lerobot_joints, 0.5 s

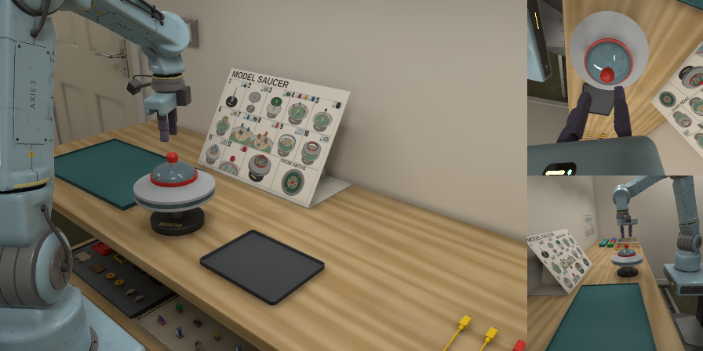R joints -39 12 -22 107 -15 73 55, 456 147 222, 0 0 -100, 87 49 0, 35. Torso joints 431. Base. Camera -133 -666 552, 67 62 -41, 68 -74 0
{"j1.pos": -39.2, "j2.pos": 12.2, "j3.pos": -22.2, "j4.pos": 106.5, "j5.pos": -15.3, "j6.pos": 73.4, "j7.pos": 55.2, "grip.pos": 48, "t1.pos": 430.6, "forward.pos": 0.0, "left.pos": 0.0, "turn_left.pos": 0.0}

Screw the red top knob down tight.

{"j1.pos": -39.8, "j2.pos": 14.2, "j3.pos": -22.8, "j4.pos": 109.7, "j5.pos": -11.8, "j6.pos": 67.2, "j7.pos": 42.6, "grip.pos": 48, "t1.pos": 430.1, "forward.pos": 0.0, "left.pos": 0.0, "turn_left.pos": 0.0}
